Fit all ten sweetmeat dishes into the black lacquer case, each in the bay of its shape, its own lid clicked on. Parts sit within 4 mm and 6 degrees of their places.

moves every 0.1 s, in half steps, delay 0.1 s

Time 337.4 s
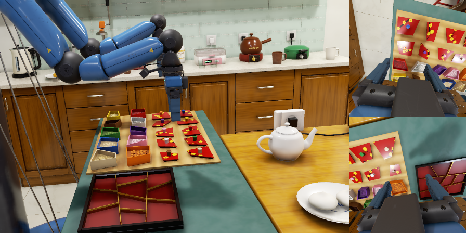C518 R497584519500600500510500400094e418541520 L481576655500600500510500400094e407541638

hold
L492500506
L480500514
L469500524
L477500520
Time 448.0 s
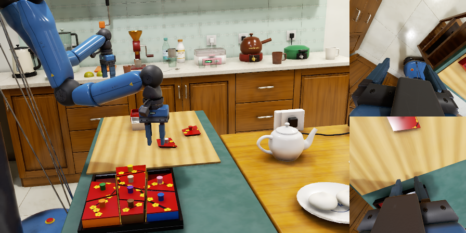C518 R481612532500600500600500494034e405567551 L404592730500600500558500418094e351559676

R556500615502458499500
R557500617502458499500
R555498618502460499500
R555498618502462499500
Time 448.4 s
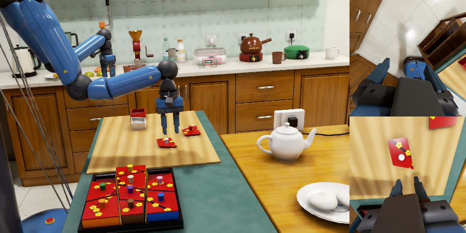C518 R495612561499600499596501529034e417563559 L404592730500600500558500418094e351559676

R552502617502466499500
R551510618502474499500
R548516612502482499500
R539518594
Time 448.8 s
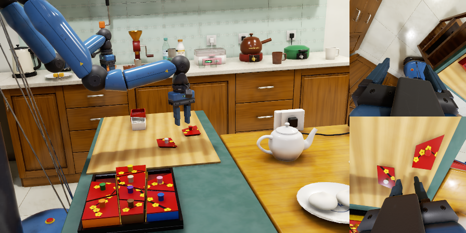C518 R506614587499600500586501550034e430555569 L404592730500600500558500418094e351559676

R530518570
R519514544
R511506523
R504502509
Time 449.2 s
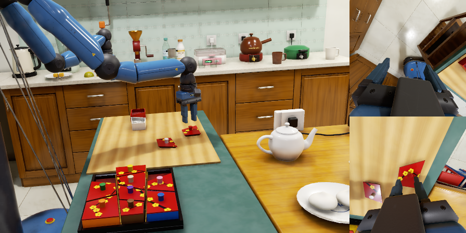C518 R511617601499600500585501552034e436550575 L404592730500600500558500418094e351559676

hold
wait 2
R500500500
hold
hold
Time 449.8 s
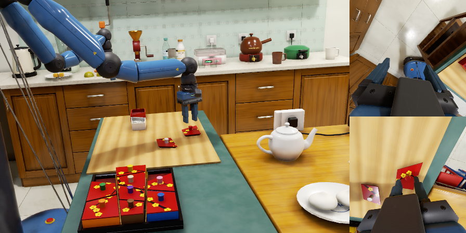C518 R511617602500600500585500552034e437549575 L404592730500600500558500418094e351559676

hold
R500520500
R500540500
R499542498
R500534500500498500466
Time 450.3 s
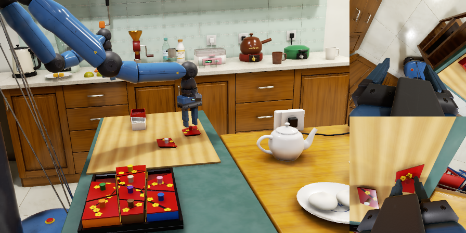C518 R511624602500600500585500552034e438548576 L404592730500600500558500418094e351559676

R500520500
hold
hold
hold
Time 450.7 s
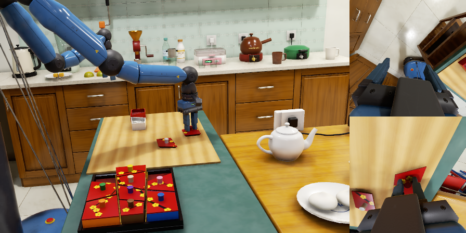C518 R512627602500600500585500553017e439547576 L404592730500600500558500418094e351559676

hold
R498498501
R495484504
R487468511500506500500
R466458530499532498500
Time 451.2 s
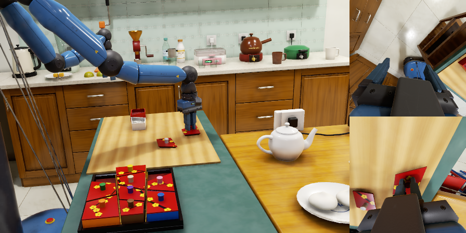C518 R511625602500600500585500552016e436549576 L405592730500600500558500418094e351559676

R442458550500560500500
R437470557500584500500
R443482552501598502500
R448488548501604502500
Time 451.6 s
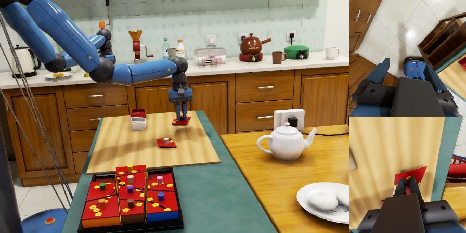C518 R499617613501600500600499504016e426556578 L404592730500600500558500418094e351559676

R449490547501606502500
R448494548500606500500
R447494546500606500500
R449496545501606502500
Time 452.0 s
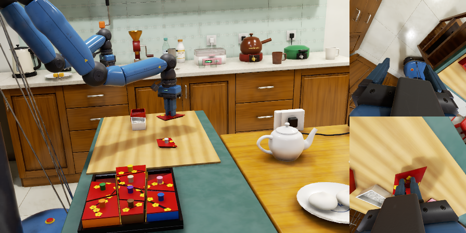C518 R488615623500600500572499431016e419559581 L405592730500600500558500418094e351559676

R449496547503606501500
R449496547500606500500
R449496547500606500500
R449498547502606499500
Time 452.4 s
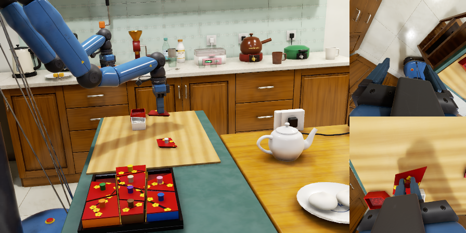C518 R476614633500600500500500400016e414560583 L404592730500600500558500418094e351559676

R447500546501606502500
R442498550501604502500
R432498562500600500500
R429500564500578500500
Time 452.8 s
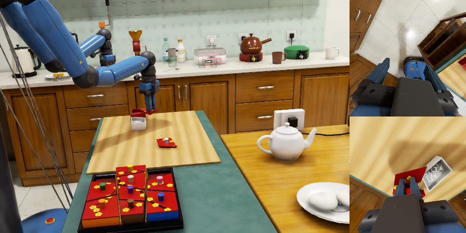C518 R464614644500600500429500430016e409561587 L404592730500600500558500418094e351559676

R435498558502540499500
R450498544502514499500
R470500526
R486500513501500502500
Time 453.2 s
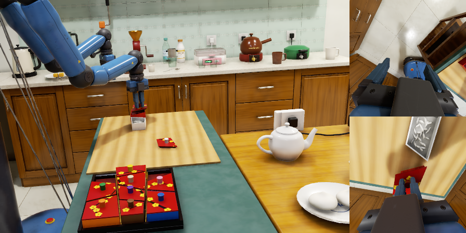C518 R452614655501600500412501452016e405561590 L404592730500600500558500418094e351559676

hold
hold
R499500498
hold
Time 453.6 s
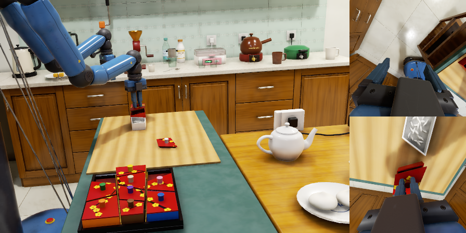C518 R450614657500600500412500452016e405560591 L404592730500600500558500418094e351559676

hold
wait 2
R500512500
R500526500500498500500
R498530501
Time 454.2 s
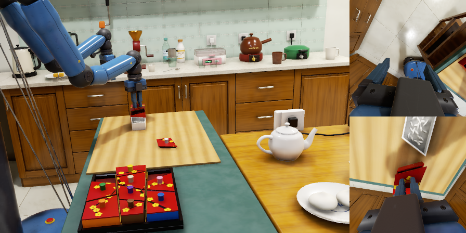C518 R450616657500600500412500452016e405560591 L404592730500600500558500418094e351559676

R497526499
R499524498
R499526498
R499526498
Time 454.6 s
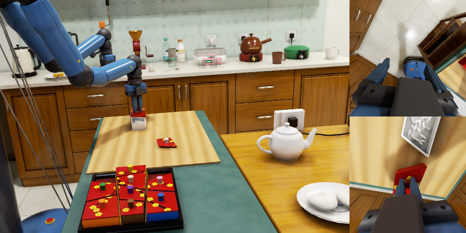C518 R450620657500600501413501452017e405560591 L404592729500600500558500418094e351559676

hold
hold
R499512498
R498498496
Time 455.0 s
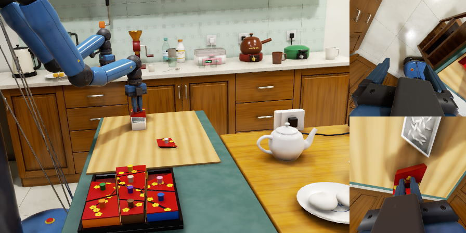C518 R450620657500600500412500452016e405560591 L404592729500600500558500418094e351559676

R499472494
R502442486
R508430456
R513436422
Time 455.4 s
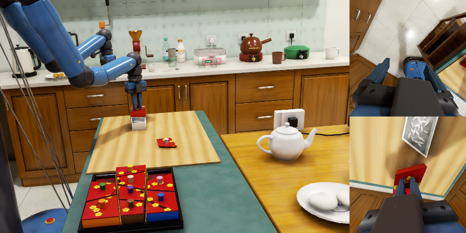C518 R450612655500600500413500451016e404562588 L405592730500600500558500418094e351559676

R520462395
R526486379
R526498370
R525500368
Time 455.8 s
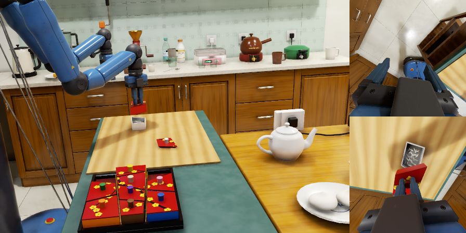C518 R455605631500600501413500452016e400567573 L404592730500600500558500418094e351559676

R525500368
R525500368
R525500368
R525502368
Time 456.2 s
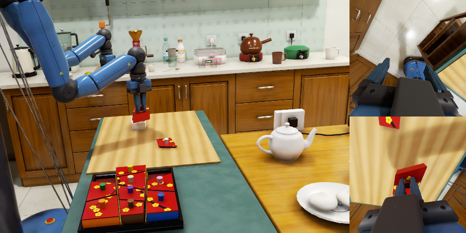C518 R461605602500600501413500452016e394569562 L404592730500600500558500418094e351559676

R526502370
R527500369
R527498367
R525500368
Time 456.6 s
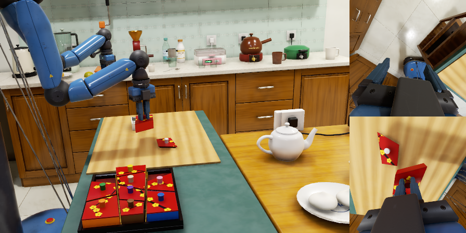C518 R467605573500600501413500452016e392570558 L404592730500600500558500418094e351559676

R527500369
R527500367
R527500367
R527498367
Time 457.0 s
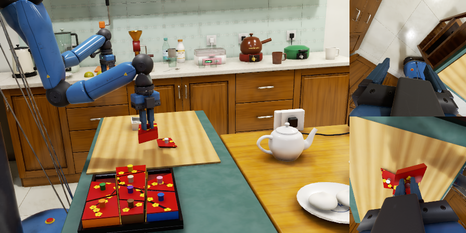C518 R472606545500600501413500452016e397569553 L404592730500600500558500418094e351559676

R527498367
R527500367
R527502367
R525504372
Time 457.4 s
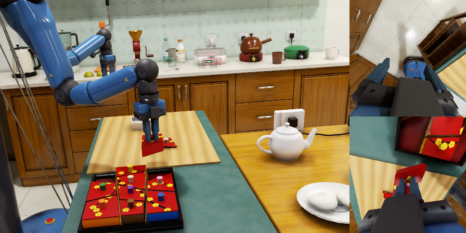C518 R478606516500600501413500452016e408566544 L404592730500600500558500418094e351559676

R520506390
R516508414
R512504443
R508502470
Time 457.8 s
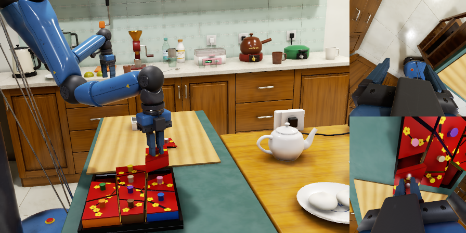C518 R482607496500600501413500452016e415562536 L404592729500600500558500418094e351559676

R503500488
hold
hold
hold
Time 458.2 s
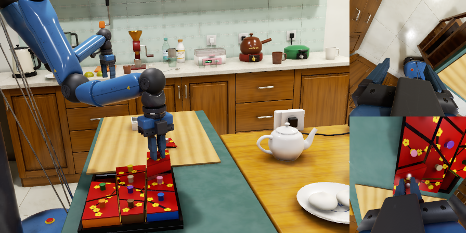C518 R483608492500600500413500452016e416561534 L404592730500600500558500418094e351559676

hold
R499518503500502500500
R499536503
R498540501
R500534500
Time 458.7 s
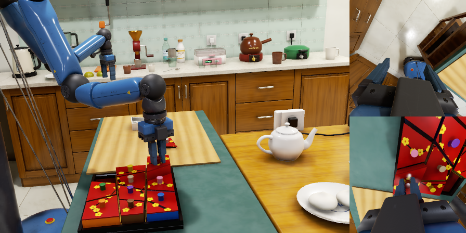C518 R483614492500600500412500452016e416561535 L404592730500600500558500418094e351559676

R500528500
R498522501
R498512501
hold
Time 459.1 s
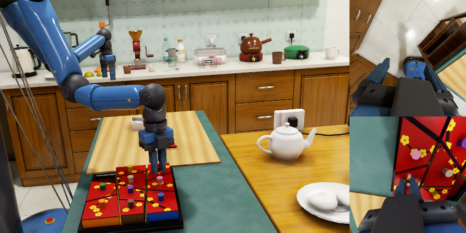C518 R483619492500600500412500452016e415561535 L404592730500600500558500418094e351559676

hold
hold
R500500500500500500517
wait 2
R500498500
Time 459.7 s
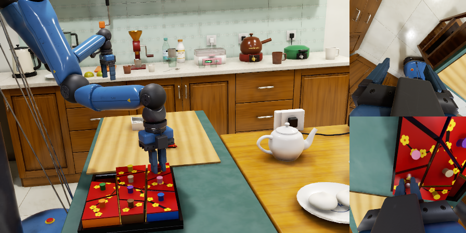C518 R483619492500600500412500452030e415561535 L404592730500600500558500418094e351559676

R500496500
R500490500
R499474503
R500460513
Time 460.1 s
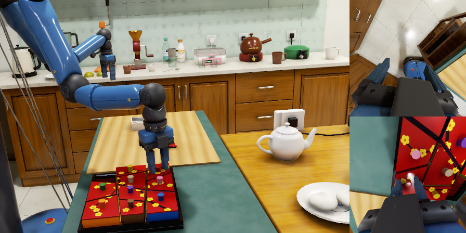C518 R483618492500600500412500452033e415561535 L404592730500600500558500418094e351559676

R503462547500498500500
R504472582
R506484608500496500500
R508494621500492500500
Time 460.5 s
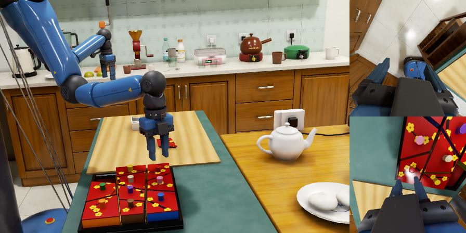C518 R483610502500600500413500452033e413563539 L404592729500600500558500418094e351559676

R507500628500492500500
R508500627500492500500
R508502625503492501500
R506506626503492501500
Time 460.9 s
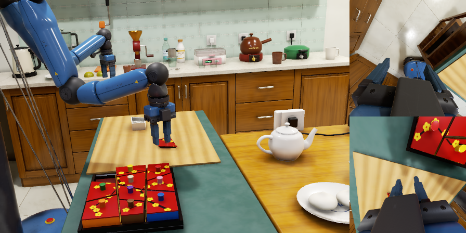C518 R485610530500600499416500446033e409566549 L404592730500600500558500418094e351559676

R508516625502492499500
R508524621
R505528598500498500500
R505528573
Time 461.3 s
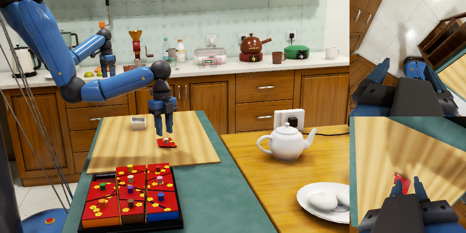C518 R486614560500600499418500442033e407567558 L404592730500600500558500418094e351559676

R504520545
R502512523
R501504511
hold
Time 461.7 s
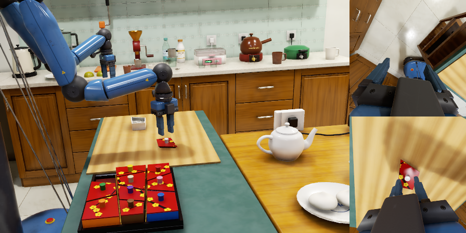C518 R487618569500600499419500442033e408567559 L404592730500600500558500418094e351559676

hold
hold
hold
R499520498
R499540498
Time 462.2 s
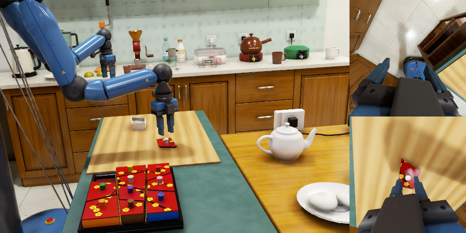C518 R487618569500600500419500442033e408567559 L404592730500600500558500418094e351559676

R499544498
R500536500502500499466
R500520500
R500506500500500500500
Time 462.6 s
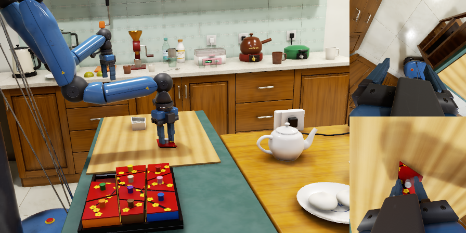C518 R487627569500600500419500442033e407567559 L404592730500600500558500418094e351559676

hold
hold
hold
R498496501
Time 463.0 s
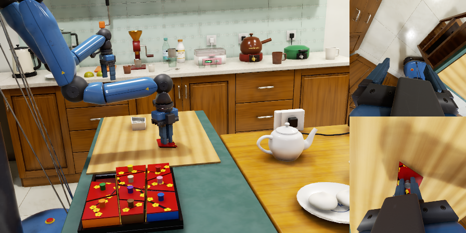C518 R487627569500600500419500442016e407567559 L404592730500600500558500418094e351559676

R497484504
R495470512500494500500
R481462534500468500500
R468462553500440500500
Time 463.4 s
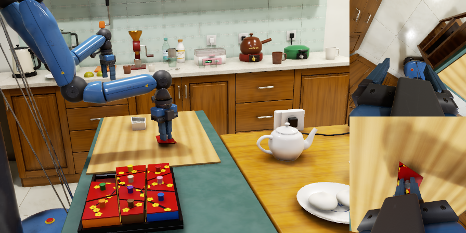C518 R485621572500600500425500434016e405567560 L404592729500600500558500418094e351559676

R466472559500418500500
R468482553501402502500
R471488550501396502500
R473490549500396500500
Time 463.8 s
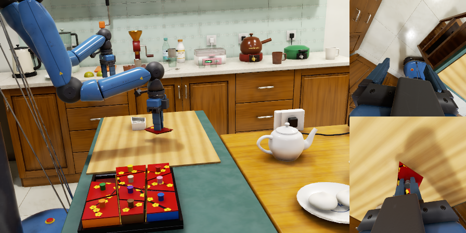C518 R477617584500600500487500401016e401568562 L404592730500600500558500418094e351559676

R471492550500396500500
R471494550500396500500
R471494550500396500500
R471494550500396500500
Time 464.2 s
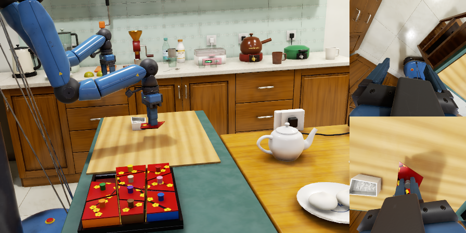C518 R471615596500600500562500421016e398569564 L404592730500600500558500418094e351559676

R473496549500394500500
R473498549500394500500
R471498550501396502500
R469498551501398502500
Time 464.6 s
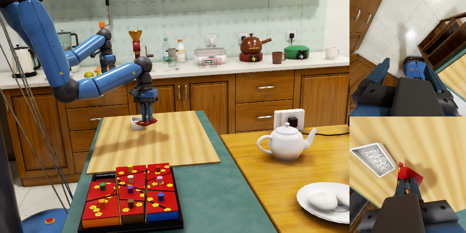C518 R465615605500600500598500481016e397569565 L404592730500600500558500418094e351559676

R463496560500402500500
R459496571500416500500
R462498568500450500500
R468500558500482500500
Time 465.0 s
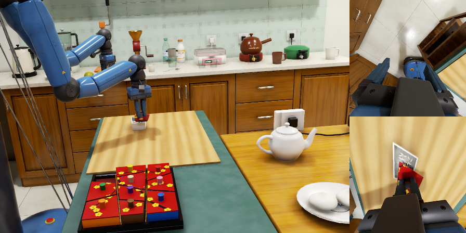C518 R456614621500600499588500548016e397568569 L404592730500600500558500418094e351559676

R479500539
R487498520
R495498507
hold
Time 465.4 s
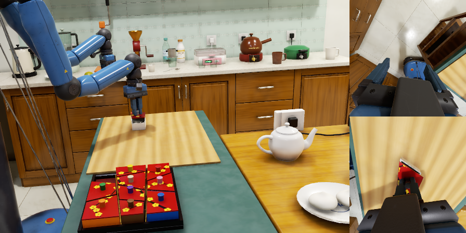C518 R453614627500600500587500549016e397568571 L404592730500600500558500418094e351559676

R500500500
hold
hold
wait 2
R499514498
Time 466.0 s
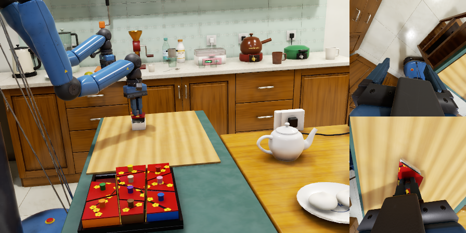C518 R453614627500600500587500549016e397568571 L404592730500600500558500418094e351559676

R499528498
R500530500
R500526500
R500524500
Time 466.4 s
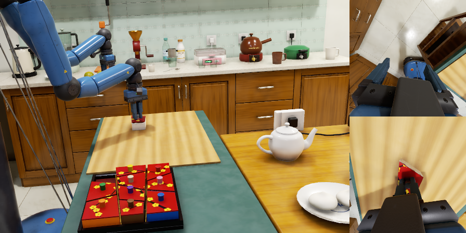C518 R453620627500600500587500549016e396568571 L404592730500600500558500418094e351559676

R499526498
R499526498
hold
hold
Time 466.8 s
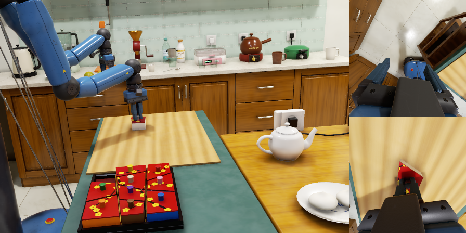C518 R453620627501600500587499549016e396568571 L404592729500600500558500418094e351559676

R499526498
hold
hold
R499514498
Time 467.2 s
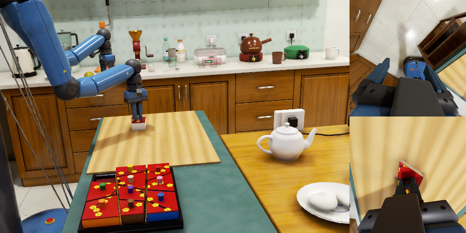C518 R453620627501600500587499549016e396568571 L404592729500600500558500418094e351559676

R500500496
R500480487
R500458469500504500500
R499452434502518499500
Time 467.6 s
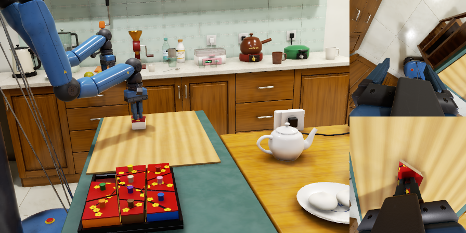C518 R453616624500600500588500548016e395569569 L405592730500600500558500418094e351559676

R499458398500536500500
R499470378500562500500
R499482374498584501500
R499490374498598501500
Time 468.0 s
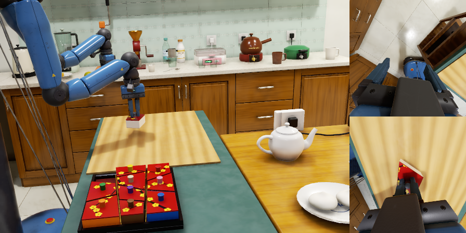C518 R453609599500600501600500506016e386570559 L404592729500600500558500418094e351559676

R496492373498606501500
R494494374498608501500
R493496372498608501500
R491498371497608499500
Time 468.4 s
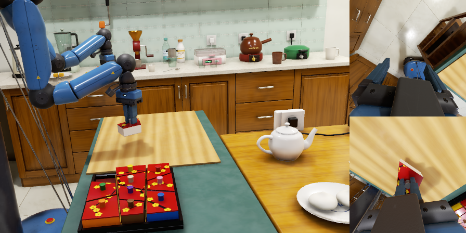C518 R452608571500600501573501432016e377570555 L404592730500600500558500418094e351559676

R491500371497608499500
R491500371498608501500
R489500372498610501500
R487500373498610501500
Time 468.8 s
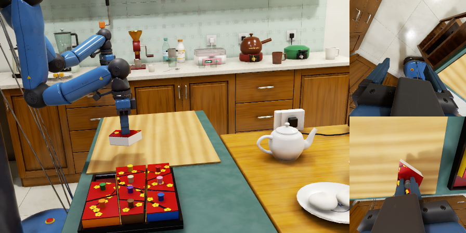C518 R450608543500600501499501400016e374570558 L404592730500600500558500418094e351559676

R486500371498608501500
R484500370498602501500
R482500371498592501500
R483498373498572501500
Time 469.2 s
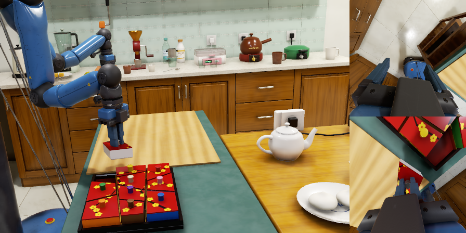C518 R447608518500600501436501423016e379570557 L404592730500600500558500418094e351559676

R482498375498548501500
R482498395498524501500
R486498420498508501500
R491498449
